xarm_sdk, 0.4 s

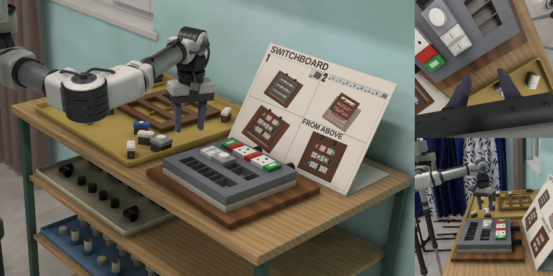R 607 -310 116, 0 0 -100, -90 43 0, 50. Base. Camera -545 -1455 818, 66 62 -41, 70 -71 5
arm.set_servo_cartesian([607.2, -309.6, 116.1, -179.8, 0.2, -115.3])
arm.set_gripper_position(388)
base.move(0.0, 0.0, 0.0)

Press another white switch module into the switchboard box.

arm.set_servo_cartesian([607.2, -211.4, 115.4, -180.0, 0.3, -130.9])
